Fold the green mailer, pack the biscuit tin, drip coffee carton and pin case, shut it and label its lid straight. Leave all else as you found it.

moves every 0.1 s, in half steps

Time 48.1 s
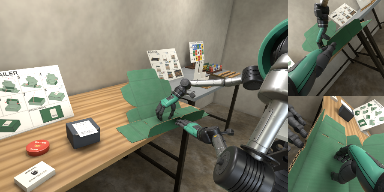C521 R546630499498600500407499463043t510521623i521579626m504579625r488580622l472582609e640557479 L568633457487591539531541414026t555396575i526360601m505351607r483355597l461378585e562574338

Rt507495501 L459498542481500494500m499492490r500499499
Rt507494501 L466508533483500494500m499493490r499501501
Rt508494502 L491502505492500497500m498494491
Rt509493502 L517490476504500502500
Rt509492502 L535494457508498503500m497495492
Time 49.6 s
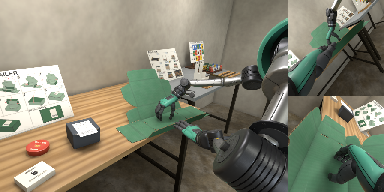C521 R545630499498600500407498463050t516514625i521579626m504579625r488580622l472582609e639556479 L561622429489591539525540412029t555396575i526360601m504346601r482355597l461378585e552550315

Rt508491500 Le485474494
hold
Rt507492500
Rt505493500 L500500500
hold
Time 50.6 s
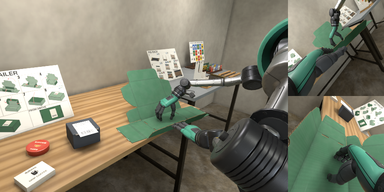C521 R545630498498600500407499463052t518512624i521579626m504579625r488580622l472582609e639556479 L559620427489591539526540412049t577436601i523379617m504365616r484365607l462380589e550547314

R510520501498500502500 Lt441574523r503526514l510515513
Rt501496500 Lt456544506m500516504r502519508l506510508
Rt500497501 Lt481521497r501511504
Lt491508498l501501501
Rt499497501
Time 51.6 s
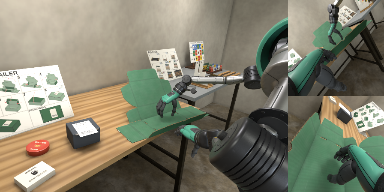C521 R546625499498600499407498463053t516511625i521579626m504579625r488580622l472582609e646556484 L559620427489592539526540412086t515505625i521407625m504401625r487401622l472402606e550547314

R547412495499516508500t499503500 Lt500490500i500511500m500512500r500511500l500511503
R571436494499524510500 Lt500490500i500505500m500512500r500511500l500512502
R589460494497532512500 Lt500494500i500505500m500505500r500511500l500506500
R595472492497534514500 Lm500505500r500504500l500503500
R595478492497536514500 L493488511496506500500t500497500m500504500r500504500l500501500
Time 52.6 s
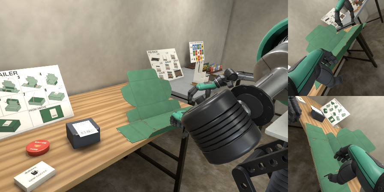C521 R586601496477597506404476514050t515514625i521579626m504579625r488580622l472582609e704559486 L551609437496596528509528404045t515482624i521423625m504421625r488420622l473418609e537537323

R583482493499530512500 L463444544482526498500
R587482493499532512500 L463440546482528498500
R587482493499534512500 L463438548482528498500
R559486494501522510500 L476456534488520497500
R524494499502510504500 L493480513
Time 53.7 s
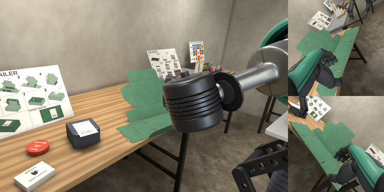C521 R606596494469594514414466539050t515514625i521579626m504579625r488580622l472582609e726551475 L543594447502599514488514402050t515486624i521421625m504421625r487420622l473418609e530533335

R500500498 L502500498
hold
hold
hold
B502500499
B509501495
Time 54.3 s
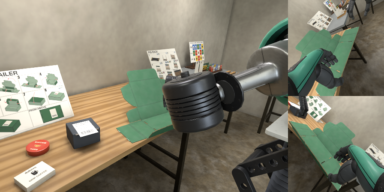C521 R606596494469594514414466539050t515514625i521579626m504579625r488580622l472582609e726551475 L543594447502599514488514402050t515486624i521421625m504421625r487420622l473418609e530533335

B519502489
B528503485
L493504507498500500500 B533503483
B532503484
B525503486
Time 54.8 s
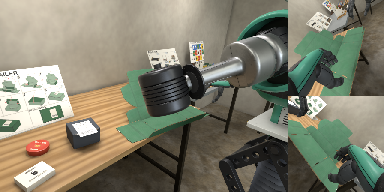C521 R601596506470594515416466543050t515514625i521579626m504579625r488580622l472582609e721551480 L535595462503599513483513402050t515486624i521421625m504421625r487420622l473418609e517533350

B515502492
hold
L505496492
hold
hold
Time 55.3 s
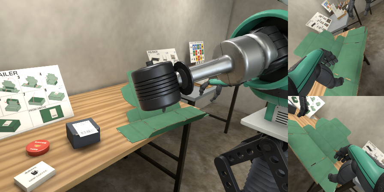C521 R600595508470594516417465544050t515514625i521579626m504579625r488580622l472582609e719551482 L534594465503599514482514403050t515486624i521421625m504421625r487420622l473418609e514533355

hold
hold
hold
hold
hold
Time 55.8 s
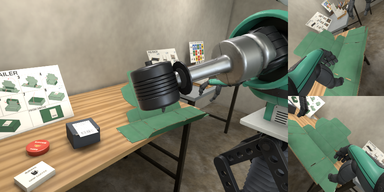C521 R600596508470594516417466544050t515514625i521579626m504579625r488580622l472582609e719551482 L534594466503599513482514403050t515486624i521421625m504421625r487420622l473418609e514533355

hold
R502518482502510504500 L504522535496512502500
R506534462505518509500 L511542570492526503500
R509544451505524511500 L516552590492534503500
R509538457507524509500 L513550588491532505500
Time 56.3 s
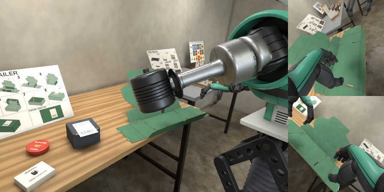C521 R601600503468592521422462550050t515514625i521579626m504579625r488580622l472582609e719560469 L535600474503600509470510405050t515486624i521421625m504421625r487420622l473418609e513541369

R507524471503516506500 L513556584491530505500
R503508488502506502500 L514562576493528505500
R500502500 L516576556496522504500
L514586536498516502500
R500500500 L510578517
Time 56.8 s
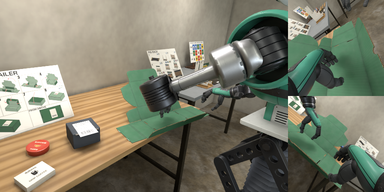C521 R602604499467591526428458556050t515514625i521579626m504579625r488580622l472582609e719565458 L539619493502600501447502415050t515486624i521421625m504421625r487420622l473418609e520552392

L506560505
L502542500502500500500
L500534500
L500520500
Lt499498500
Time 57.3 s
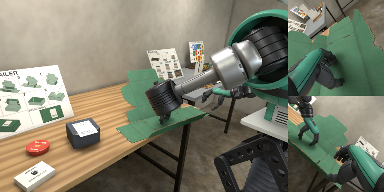C521 R602604498467591526428458555050t515514625i521579626m504579625r488580622l472582609e719565458 L540628494502600502446502416052t516488624i521421625m504421625r487420622l473418609e524555395

Lt499497500
hold
L498518496t498497501
Lt498496501
R496500502 Lt497496501
R494502503
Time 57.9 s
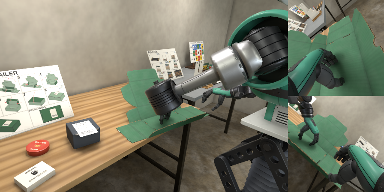C521 R602604498467591526428458555050t515514625i521579626m504579625r488580622l472582609e719565458 L540628494501600501446501416051t516487625i521421625m504421625r487420622l473418609e524555396

R493502505
hold
Lt496495500
hold
R496510504
R487540511 Lt496495499
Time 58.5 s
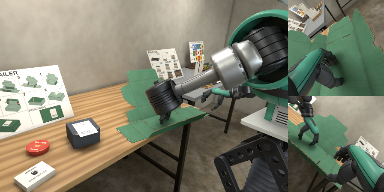C521 R601605499467591526428458555050t515514625i521579626m504579625r488580622l472582609e718566459 L540628494501600501446501416051t516487625i521421625m504421625r487420622l473418609e524555396

R476566518
R474574517 Lt496495499
R474562513 Lt495494500
R476536520500496500500
R475510527500492500500 Lt495494500
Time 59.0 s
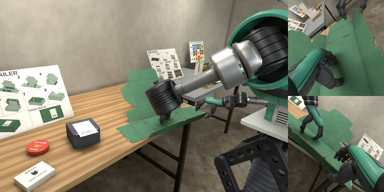C521 R596620502467591525428458555050t515514625i521579626m504579625r488580622l472582609e710573457 L540628494501600501446501416051t516486624i521421625m504421625r487420622l473418609e524555396

R474488539500490500500
R467478543500486500500
R461478542500478500500t500501500
R455486539500470500500
R452492531500464500500t499503499 Lt496495500
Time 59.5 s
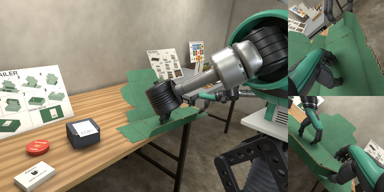C521 R587616511463591520420458542052t516512625i521579626m504579625r488580622l472582609e706568476 L540628494501600501446501416049t514485624i521421625m504421625r487420622l473418609e524555396

R453494523500462500500t499504499
R455496511500462500500
R454496501498462500500 Lt497495500
R451498489498460500500t500503500
R454498481500460500500
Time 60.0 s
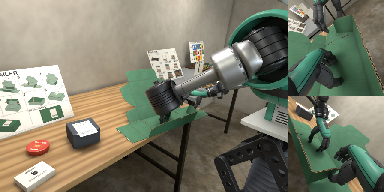C521 R575615512458591506410458513050t515514624i521579626m504579625r488580622l472582609e695553500 L540628494501600501446501416049t514485624i521421625m504421625r487420622l473418609e524555396

R459496469500464500500
R470494461500468498500 Lt498496500
R481496454500474498500
R496498465
R522498500496508500500t500502501
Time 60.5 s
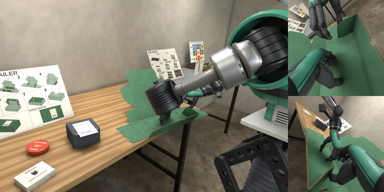C521 R568614503458591497410458491049t514515624i521579626m504579625r488580622l472582609e683539511 L540628494501600501446501416049t515485624i521421625m504421625r487420622l473418609e524555396

R550494536496526500500t501501501
R569488548498534500500
R572472544500532500500
R560442543500522500500t500499500
R540424543496514498500t500498499 Lt498496500
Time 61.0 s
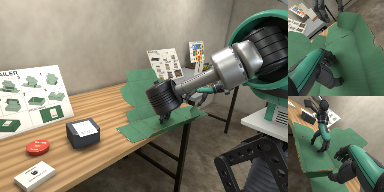C521 R584607512458591505410458513048t515516625i521579626m504579625r488580622l472582609e704545500 L540628494501600501446501416049t514485624i521421625m504421625r487420622l473418609e524555396

R515442550487518495500
R498476556479526492500 Lt499497500
R490498559475530491500
R488506559475532489500
R486508557475532489500
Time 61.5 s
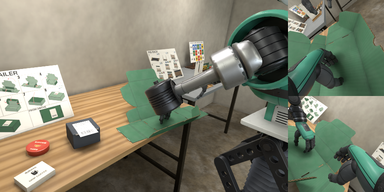C521 R586600524464593499413466535050t515514624i521579626m504579625r488580622l472582609e703541503 L540628494501600501446501416050t515485624i521421625m504421625r487420622l473418609e524555396

R486506557477532491500
R486506557477530491500
R486508557477530489500
R486508557477532489500
R486512557477532489500 Lt499497500
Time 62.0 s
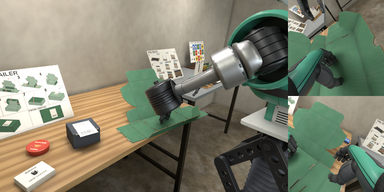C521 R583602539471595487426486566050t515514624i521579626m504579625r488580622l472582609e694545505 L540628494501600501446501416050t515485624i521421625m504421625r487420622l473418609e524555396

R484522559477530491500
R482544558479526494500 Lt499498500
R480574550486516498500
R474592535494506501500
R463582510
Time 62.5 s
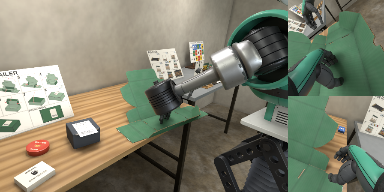C521 R579616551471593477439501579050t515514624i521579626m504579625r488580622l472582609e681551506 L540628494501600501446501416050t515486624i521421625m504421625r487420622l473418609e524555396

R451562489
R444546476
R455534471
R485504468
R514480467
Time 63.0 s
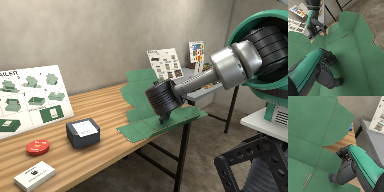C521 R569626545471593477439500579050t515514624i521579626m504579625r488580622l472582609e671557503 L540628494501600501446501416050t515486624i521421625m504421625r487420622l473418609e524555396

R528468465502502498500
R529472459 Lt498498501
R525478454500500498500i500500499
R520484450500498496500
R512490447503498494500i500499499
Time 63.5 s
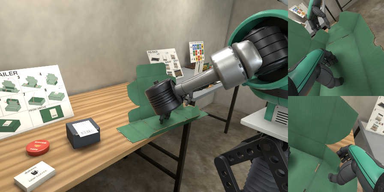C521 R576619535472594479440500580051t515514624i521581625m504579625r488580622l472582609e683556502 L540628494501600501446501416050t515486625i521421625m504421625r487420622l473418609e524555396

R504490446505498494500
R490494447507492491500i500496500
R477494451509484487500
R460496459511478487500i500496500
R451498471509478487500 Lt498497500
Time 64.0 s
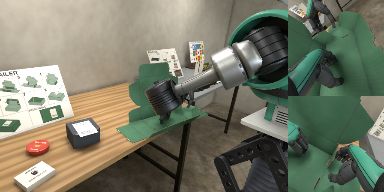C521 R573616522482597484433499574050t515514624i521579625m504579625r488580622l472582609e681558501 L540628494501600501446501416050t515486625i521421625m504421625r487420622l473418609e524555396

R447498486507484489500
R466500502505492494500
R513500528500504502500e513490507
R548500541493512505500e548484505 Lt498498499
R541500533493510505500i501501501e540488502
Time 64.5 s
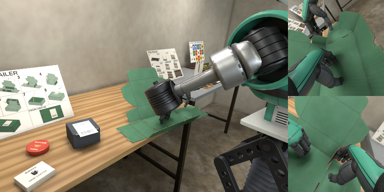C521 R569616523486598486429500571049t515514624i521577625m504579625r488580622l472582609e679556503 L540628494501600501446501416049t515485625i521421625m504421625r487420622l473418609e524555396

R515500512
R500502502i500501500 Lt499498500
Ri500501500
hold
R498502502i500501500
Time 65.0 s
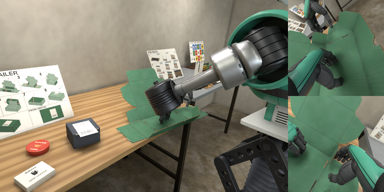C521 R573616526484597484431500573050t515514624i521579626m504579625r488580622l472582609e681556502 L540628494501600501446502416050t515486624i521421625m504421625r487420622l473418609e524555396

Lt499498501
R498504502
hold
hold
hold
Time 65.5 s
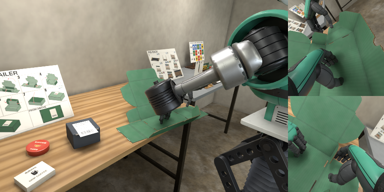C521 R573616526483597485431500573050t515514624i521579625m504579625r488580622l472582609e680556502 L540628494501600501446501416050t515486624i521421625m504421625r487420622l473418609e524555396

R520480516498504502500
R541458529498506502500
R552434524500504502500
R550424503504498502500
R556438488510488505500
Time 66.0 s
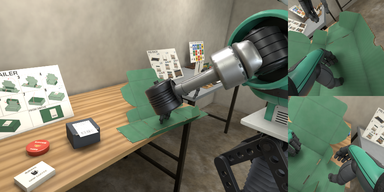C521 R583602529481597487432497574050t515514624i521579625m504579625r488580622l472582609e691549504 L540628494501600501446501416050t515486624i521421625m504421625r487420622l473418609e524555396

R562462481517478508500
R565484479521474508500
R563496477521474510500
R561502478521474510500
R561502478521474510500
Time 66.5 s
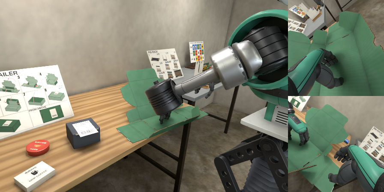C521 R598599524475597499420480557050t515514624i521579625m504579625r488580622l472582609e711537499 L540628494501600501446501416050t515486624i521421625m504421625r487420622l473418609e524555396

R561500478521474510500
R558500480521476508500
R546500485517480508500
R531502489511484505500
R525502491508488505500
